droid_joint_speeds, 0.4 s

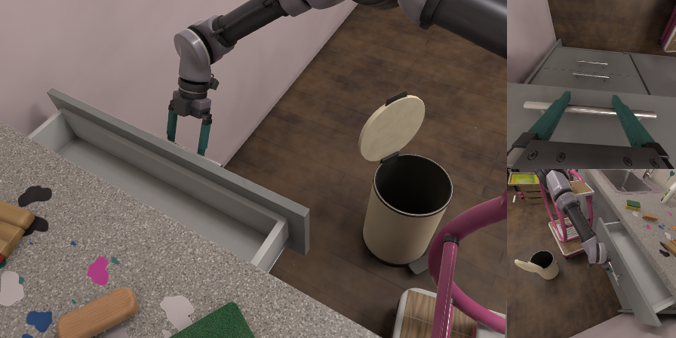R joints 24 75 36 57 -21 61 -106, 992 -85 888, 10 51 -86, -98 20 0, 80. Camera 536 406 1618, 30 -53 -79, -92 -37 -11

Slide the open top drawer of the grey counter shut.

[-0.16, 0.20, 0.24, -0.15, 0.20, -0.11, 0.00, 0.00]
